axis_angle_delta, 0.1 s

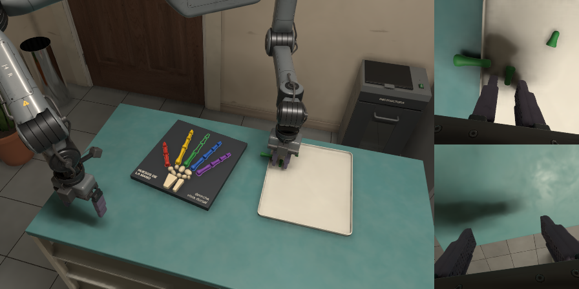R 301 -522 94, 0 0 -100, 70 71 0, 94. L 350 80 28, 0 -1 -100, 70 72 -1, 27. Base. Camera 948 -439 892, -63 30 -72, 43 90 0

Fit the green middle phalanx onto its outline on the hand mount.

right position: 0.0 0.0 0.0
left position: 0.0 0.1 -0.9; rotation: -0.14 -0.34 0.93 0.3
base: 0.0 0.0 0.0
